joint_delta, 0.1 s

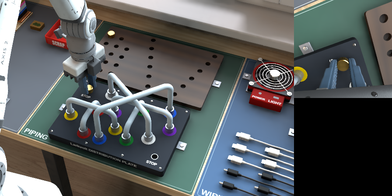R joints 1 41 116 0 23 -69, 532 -10 30, 0 0 -100, 93 -37 0, 21. Torso joints 495. Camera -251 -409 939, 64 19 -74, 27 -96 -1

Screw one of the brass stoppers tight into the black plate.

R501499501510497751479
